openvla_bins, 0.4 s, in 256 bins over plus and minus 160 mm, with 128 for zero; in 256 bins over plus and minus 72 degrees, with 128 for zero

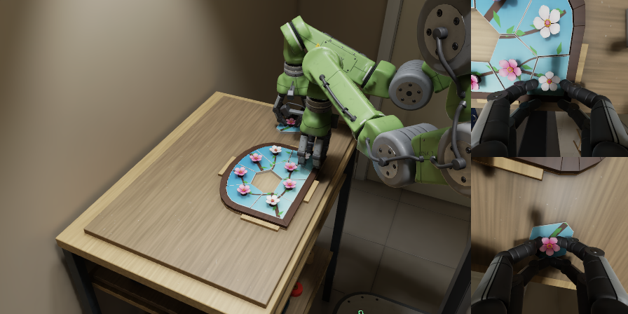R 162 -108 1282, 2 80 60, -98 -11 17, 14, tips 18 -14 146, 18 15 145, -18 6 142, -18 -5 142. L 197 1 1126, 3 79 61, 41 -57 71, 33, tips 19 24 147, 18 -25 146, -18 -21 146, -18 22 146. Base. Camera 1566, -2 -80 -60

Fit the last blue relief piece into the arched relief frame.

128 128 128 128 128 128 0 128 128 128 128 128 128 128 128 128 128 128 128 127 113 116 128 128 128 69 128 128 128 128 131 128 128 127 128 128 129 128 128 128 128
